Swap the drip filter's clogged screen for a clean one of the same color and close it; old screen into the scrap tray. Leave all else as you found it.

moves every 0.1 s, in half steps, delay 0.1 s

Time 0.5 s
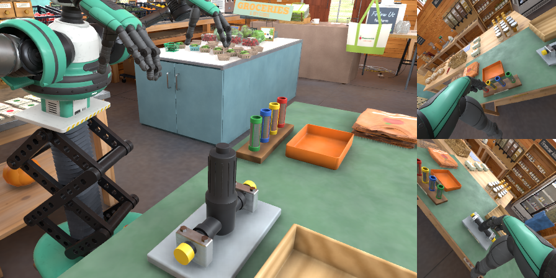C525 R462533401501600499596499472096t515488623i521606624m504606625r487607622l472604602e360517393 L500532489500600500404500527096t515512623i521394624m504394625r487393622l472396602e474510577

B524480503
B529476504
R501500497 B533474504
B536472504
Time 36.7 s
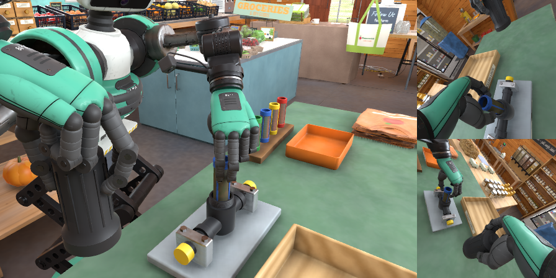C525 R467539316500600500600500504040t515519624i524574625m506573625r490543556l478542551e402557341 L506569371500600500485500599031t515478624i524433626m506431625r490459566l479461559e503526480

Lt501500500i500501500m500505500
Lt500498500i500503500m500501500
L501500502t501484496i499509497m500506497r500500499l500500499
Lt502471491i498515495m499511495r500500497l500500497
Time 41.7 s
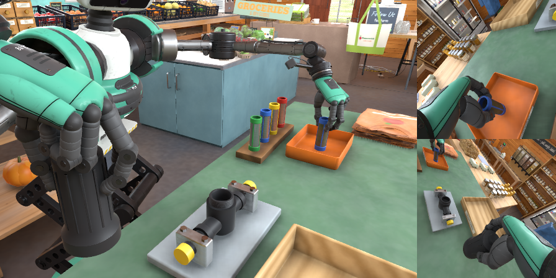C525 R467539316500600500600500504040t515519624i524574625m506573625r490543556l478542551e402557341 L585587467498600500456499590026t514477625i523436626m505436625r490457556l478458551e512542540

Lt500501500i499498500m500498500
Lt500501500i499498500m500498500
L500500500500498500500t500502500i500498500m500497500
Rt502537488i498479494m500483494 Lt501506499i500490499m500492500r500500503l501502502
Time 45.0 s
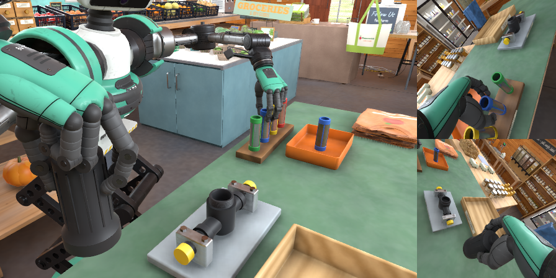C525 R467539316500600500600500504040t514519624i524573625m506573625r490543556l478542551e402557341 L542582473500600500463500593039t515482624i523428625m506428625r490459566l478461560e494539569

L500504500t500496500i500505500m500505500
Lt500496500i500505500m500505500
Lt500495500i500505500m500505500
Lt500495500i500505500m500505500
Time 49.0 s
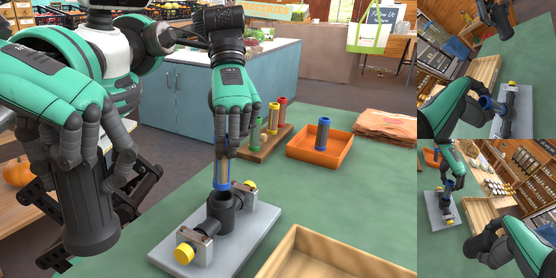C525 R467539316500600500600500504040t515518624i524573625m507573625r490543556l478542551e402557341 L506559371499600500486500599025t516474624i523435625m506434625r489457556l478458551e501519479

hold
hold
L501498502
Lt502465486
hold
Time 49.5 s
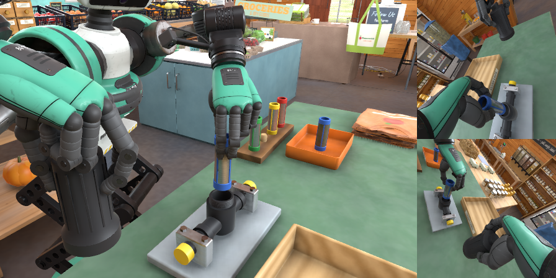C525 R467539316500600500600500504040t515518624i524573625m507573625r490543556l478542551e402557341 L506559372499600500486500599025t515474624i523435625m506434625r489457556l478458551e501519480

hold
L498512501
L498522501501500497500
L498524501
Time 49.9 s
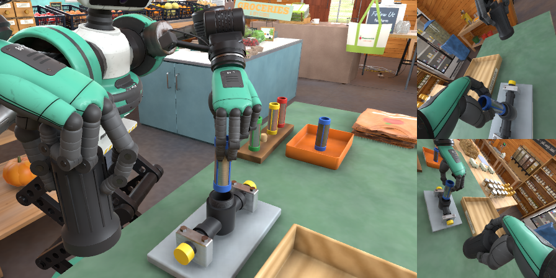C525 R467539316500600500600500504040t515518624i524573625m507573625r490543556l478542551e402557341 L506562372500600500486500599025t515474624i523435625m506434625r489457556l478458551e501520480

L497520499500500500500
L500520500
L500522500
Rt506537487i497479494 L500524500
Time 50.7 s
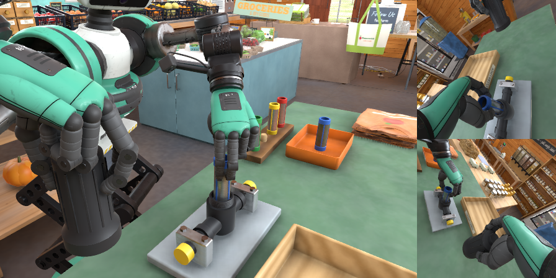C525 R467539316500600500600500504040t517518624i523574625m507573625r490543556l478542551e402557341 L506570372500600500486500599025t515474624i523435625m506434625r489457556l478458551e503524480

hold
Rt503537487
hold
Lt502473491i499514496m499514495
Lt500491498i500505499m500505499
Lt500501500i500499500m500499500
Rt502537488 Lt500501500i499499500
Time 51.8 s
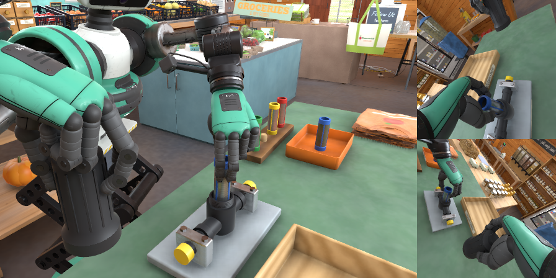C525 R467539316500600500600500504040t515518624i523573625m507573625r490543556l478542551e402557341 L506570372500600500485500599033t515478624i523431626m506430625r489457556l478459551e503524480

R502498504500498500500 L500494500t500512500i500487500m500487500r500502506l500501504e498492501
R511498519500482500500 L500474500t500508500m500491500r500501504e496484500
R523498536500460500500 L501452502500502500500t500503500i500496500r500501506l501501506e495482498
R539496557499436498500 L501434502r500501505e490472498
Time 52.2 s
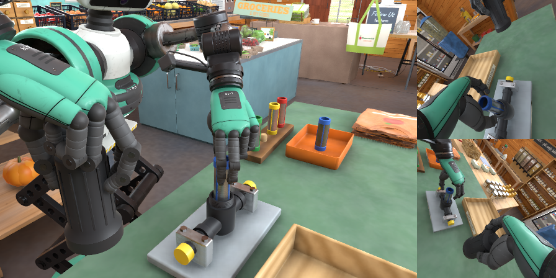C525 R470539320500600500598500519040t515518624i523573625m507573625r490543556l478542551e402555340 L506564372500600500485500599056t515489624i523418626m506418626r490459561l478460555e502521480

R549496572501418497500 L505426506l501501504
R554494579501412497500 L522432529
R555494580501410497500 L542444553500498500500r500500501
R553496581501410497500 L556462573500496500500
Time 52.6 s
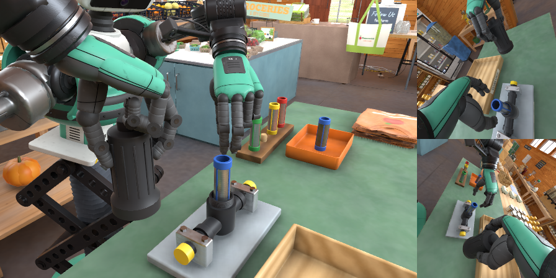C525 R481539337500600499567501575040t515518624i523573625m507573625r490543556l478542551e404539338 L511550377500600500485500599056t515489624i523418626m506418626r490460565l479461559e503516485

R553494581501410497500e536366512 L564480585500496500500e534494574
R555494580501410497500e565376521 L565490589e530500579
R557496580501410497500 L566490586501498502500e525504574
R557496580501410497500 L565490584501496502500e520506572
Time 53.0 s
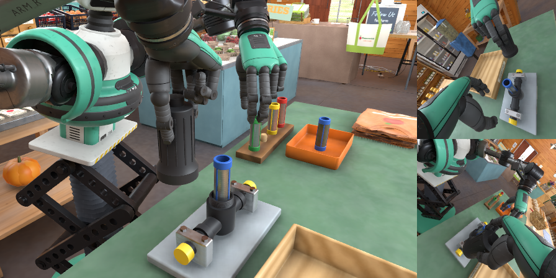C525 R491538352500600499513501599040t515518624i523573625m507573625r490543556l478542551e417512342 L523547394500600500483500599056t515489624i523418626m506418626r490460566l479461559e509516502

R557498580502410499500 L565490584500496500500e517506569
R552504575502416499500 L566488586502496499500
R543514564500426500500 L567488588
R524528537499452498500 L564488587500498500500
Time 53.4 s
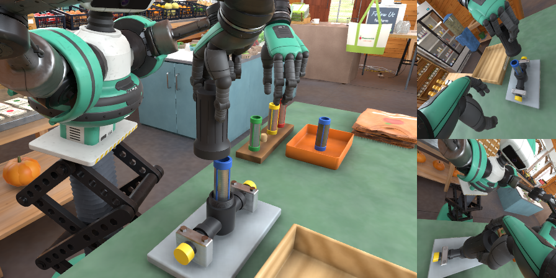C525 R503539369500600500449500586040t515518624i523573625m507573625r490543556l478542551e439502352 L537545413500600500480500598056t515489624i523418626m506418626r490460566l479461559e512518517

R506540513501476497500 L564490585500496500500e501506555
R498550501502472499500 L563490583502496499500
R497556499500460500500 L562488582502496499500
R500562500498454501500 L560494578
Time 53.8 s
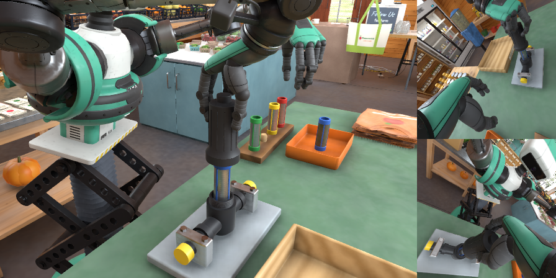C525 R505549372500600501428500569040t515518624i523573625m507573625r490543556l478542551e444504353 L551543432501600500478500597056t515489624i523418626m506418626r490460566l479461559e512520528

R503558501500454500500 L556492569500498500500
R500550500500470500500 L538494549500498500500
R497538499 L518494525
R496522500499498498500 L505496511
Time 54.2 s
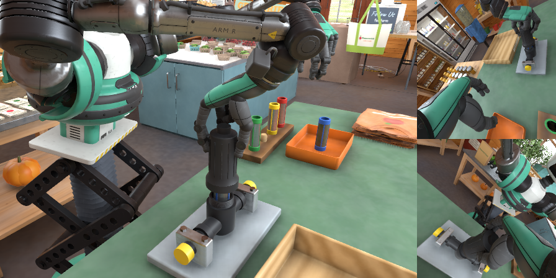C525 R505561373500600501412500547040t515518624i523573625m507573625r490543556l478542551e447507353 L561541445500600499476501597056t515489624i523418626m506418626r490460566l479461559e512522532

R497508499 L502498504
R500500500500500500500
hold
hold
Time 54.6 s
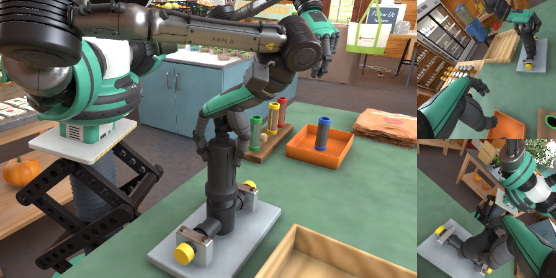C525 R505563372500600501412500547040t515518624i523573625m507573625r490543556l478542551e447507352 L562541446500600500476500597056t515489624i523418626m506418626r490460566l479461559e512522532

hold
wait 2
L498500501
Rt502537488i498480495 L497500499
hold
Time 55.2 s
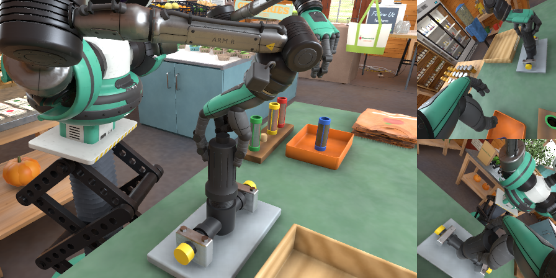C525 R505563372500600500412500547040t515518624i523573625m507573625r490543556l478542551e447507352 L562541446500600500476500597056t515489624i523418626m506418626r490460566l479461559e511522533

hold
hold
R499502503
R499504503
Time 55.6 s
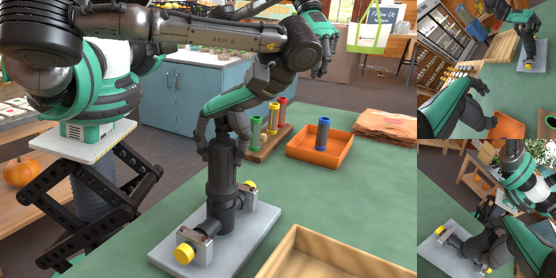C525 R505563373500600500412500547040t514519624i524573625m507573625r490543556l478542551e447507352 L562541446500600500476500597056t515489624i523418626m506418626r490460566l479461559e512522532

R501504502
R500504500499500498500
R500506500
R498506501
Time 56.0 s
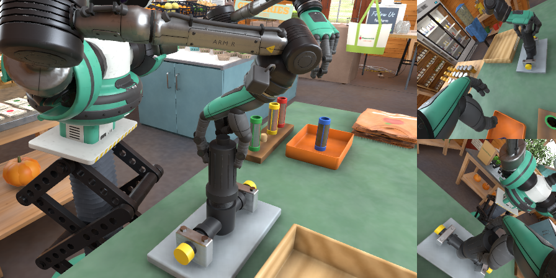C525 R505565373501600500412501547040t514519624i524573625m507573625r490543556l478542551e447508352 L562541446500600500476500597056t515489624i523418626m506418626r490460566l479461559e512522532

R498508501
R500510500t505537488
hold
R500504500
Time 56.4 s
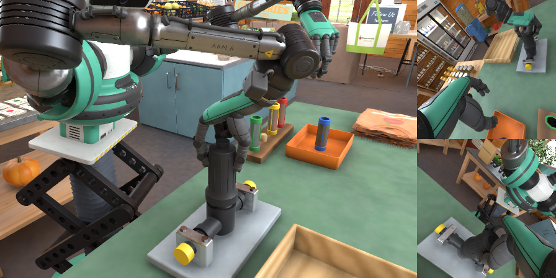C525 R505566373501600500412501547040t514518624i524573625m507573625r490543556l478542551e448508352 L561541446500600500476500597056t515489624i523418626m506418626r490460566l479461559e512522532

hold
hold
R500504500500524500500
R500504500500550500500
R500504500500578500500
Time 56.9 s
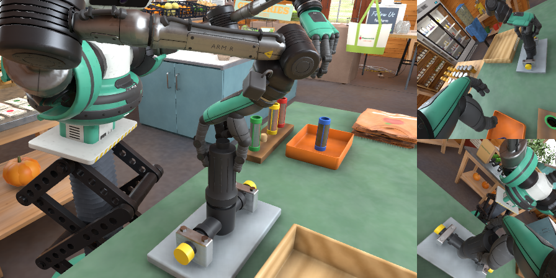C525 R505566373501600500421501562040t515518624i524573625m507573625r490543556l478542551e445509351 L562541446500600500476500597056t515489624i523418626m506418626r490460566l479461559e512522532

R502504499500600500500 L500498500
R501504497500612500500
R501506497500614500500
R501506497502614499500
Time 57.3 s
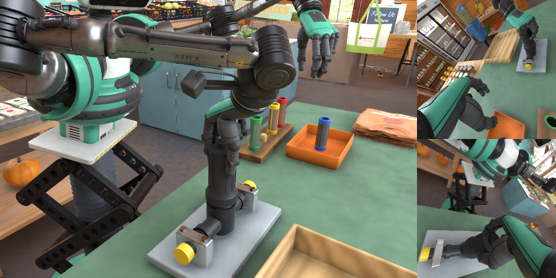C525 R505566373500600498478502598040t514519624i524573625m507573625r490543556l478542551e429513343 L561541446500600500476500597056t515489624i523418626m506418626r490460566l479461559e511522533

R501506497502612499500
R501506497503610501500
R501506497501608502500
R502506499500604500500
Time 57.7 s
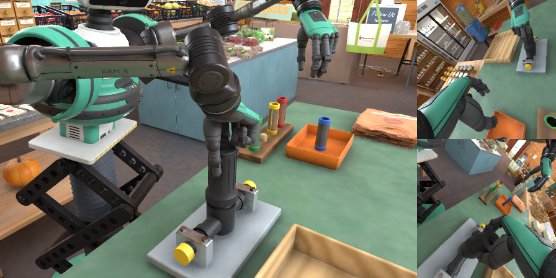C525 R505566372499600499566501575040t514519624i524574625m507573625r490543556l478542551e410525339 L561541446500600500476500597056t515489624i523418626m506418626r490460566l479461559e511522533

R501506502500602500500
R500506500500604500500
R500504500501606502500t506537488m499483495
R500504500499608503500
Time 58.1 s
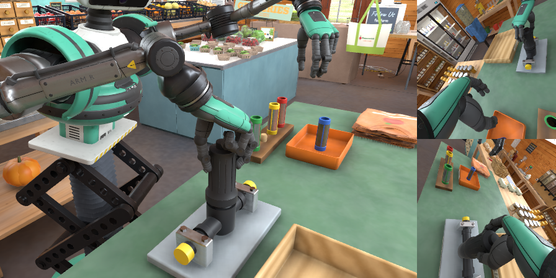C525 R505566372499600500600501508040t514519624i524573625m507573625r490543556l478542551e405538338 L561541446500600500476500597056t515489624i523418626m506418626r490460566l479461559e512522532

R499502498498608501500
R497502499498610501500
R497500499498612501500
R497500499498612501500
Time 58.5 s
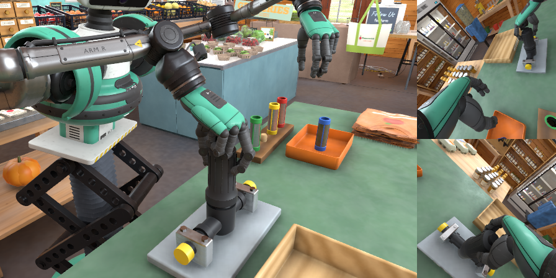C525 R505566372499600501580501440040t516519624i524574625m506573625r490543556l478542551e414510343 L561541446500600500476500597056t515489624i523418626m506418626r490460566l479461559e511522532

R497500499500612500500
R497500499501612502500
R498498501501612502500e592458557
R498498501500610500500e584492538 Le498492501
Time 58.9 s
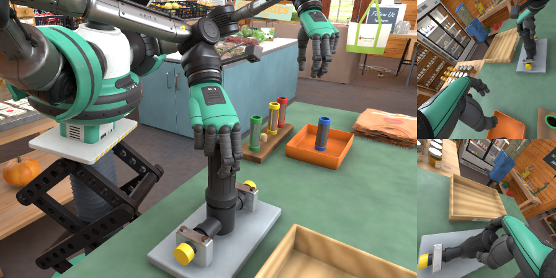C525 R505567372500600501497501400040t517518624i524574625m506572625r490543556l478542551e434493357 L562541446500600500476500597056t515489624i523418626m506418626r490460566l479461559e512522532

R498498501500610500500
R497498499500586500500
R500498500500540500500
hold
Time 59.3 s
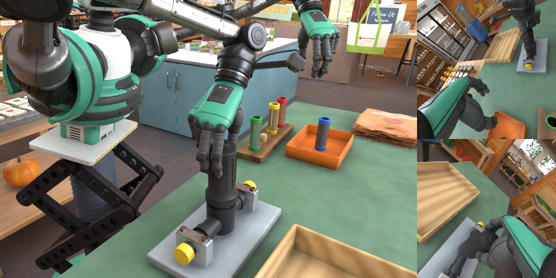C525 R505567372500600500442500418040t517518624i524573625m506572625r490543556l478542551e445493362 L562541446500600500476500597056t515489624i523418626m506418626r490460566l479461559e511521533

R497498499502500499500t502537487
hold
Rt501520496i499489498m500492498
Rt501500500i500500501m500500501
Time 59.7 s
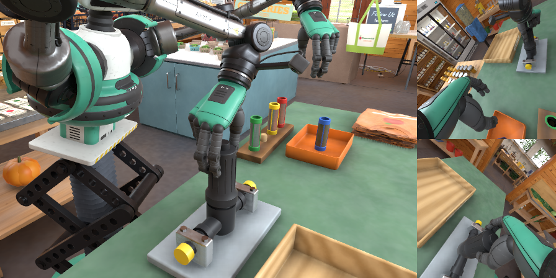C525 R505567372500600501441501419040t516518624i524574625m506572625r490543556l478542551e445493362 L562541446500600500476500597056t515489624i523418626m506418626r490460566l479461559e511521533

Rt500499500i500501500m500501500
Rt500499500i500502500m500502500
R500500500500492500500t500499499i500502499m500502499
R502500499498478501500t500499500i500503500m500503500
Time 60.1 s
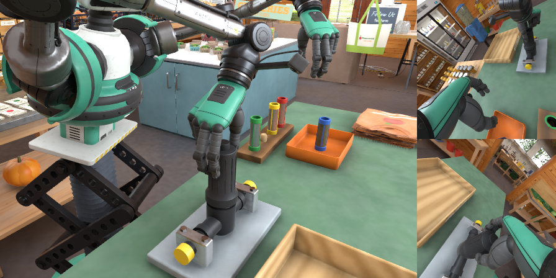C525 R505567372500600500445500416046t517515624i524576625m506575625r490543556l478542551e445493361 L562541446500600500476500597056t515489624i523418626m506418626r490460566l479461559e511521533

R502498499499450498500t499495500i500506500m500506500r500498503l500499503
R500498500499416498500t499497500i500504500m500505500r500499503e449510466
R500500500500394500500t499499500r500498506l501498506
R500500500500388500500t499501500l500499503
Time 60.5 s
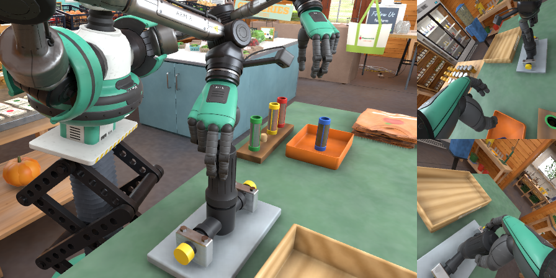C525 R505566372499600500508500400054t516512624i524581625m506580626r490541561l478540555e435495355 L562541446500600500476500597056t515489624i523418626m506418626r490460566l479461559e511521533

R500500500499386498500
R500500500501386497500r500500502l500500502
R501500502502388499500t500501500r500500502
R501502502500390500500r500500502
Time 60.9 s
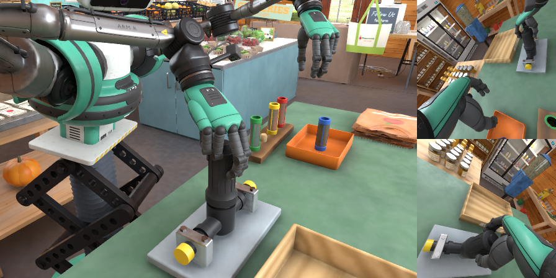C525 R505566372499600501573501432053t515513624i524581625m506580626r490541563l478540557e414512342 L562541446500600500476500597056t515489624i523418626m506418626r490460566l479461559e511521533

R501502502499392498500r500500502l501500502
R499502503501392497500
R500502500502392499500
R500502500500392500500r500499501
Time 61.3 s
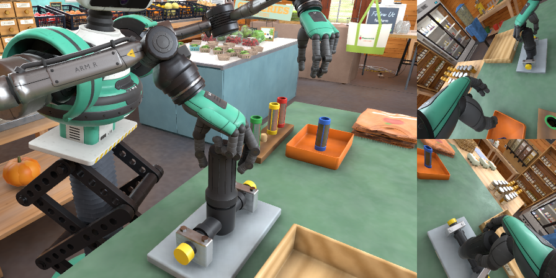C525 R505566372499600500600501507053t515513624i524581625m506580626r490541565l479540559e405538338 L562541446500600500476500597056t515489624i523418626m506418626r490460566l479461559e511521533

R500500500499394498500
R499498498501396497500e521432502
R498498496502396499500
R499498498500394500500
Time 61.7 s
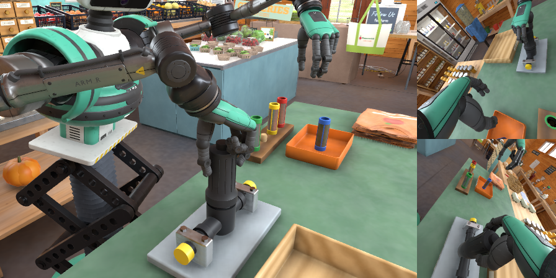C525 R505566372500600500565500576053t515513624i524581625m506580626r490540566l479540559e409526339 L561541446500600500476500597056t515489624i523418626m506418626r490460566l479461559e511521533

R500496500499390498500
R499498503500386500500
R499498503501386502500
R499498503501386502500
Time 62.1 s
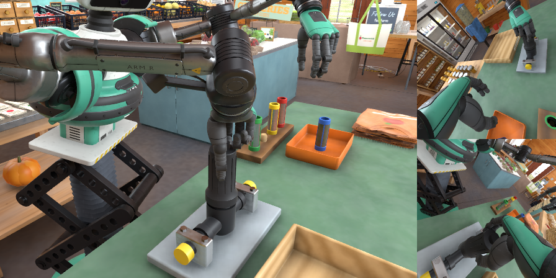C525 R505566372501600500476500597053t515513624i524581625m506580626r490540566l479540559e429512344 L562541446500600500476500597056t515489624i523418626m506418626r490460566l479461559e511521533

R499500503498386501500
R499500503498386501500
R499498503499394503500
R499498503497432503500
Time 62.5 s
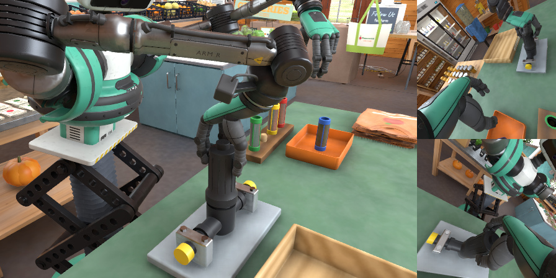C525 R505566372501600501414500551053t515513624i524581625m506580626r490540566l479540559e446509351 L562541446500600500476500597056t515489624i523418626m506418626r490460566l479461559e511521533

hold
R498500501498496501500
hold
Rt500503500i500497500m500497500
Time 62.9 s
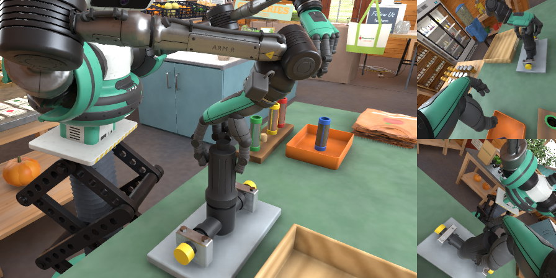C525 R505566372500600500412500547053t515513624i524581625m506580626r490540566l479540559e448509352 L562541446500600500476500597056t515489624i523418626m506418626r490460566l479461559e511521533

Rt500505500i500495500m500495500
Ri500495500m500495500
R500498500500502500500t500504500i500495500m500495500
Rt500499500i500495500m500495500
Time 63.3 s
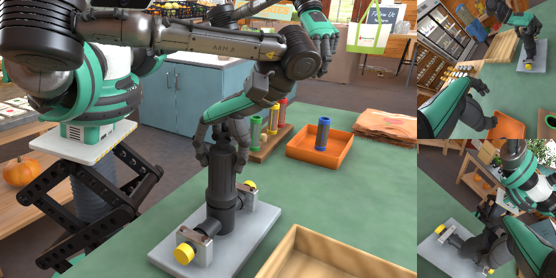C525 R505566373500600500412500548044t515516625i524575626m506576626r490540566l479540559e448509352 L562541446500600500476500597056t515489624i523418626m506418626r490460566l479461559e511521533

R497500499500504500500i500498500m500499500
R500500500500508500500t501514498i499494499m500493498r500500499l500500499
R502500499500520500500t502529493i498489497m500488495r500500497l500500497
R500500500500536500500t503538488i498483496m499482494
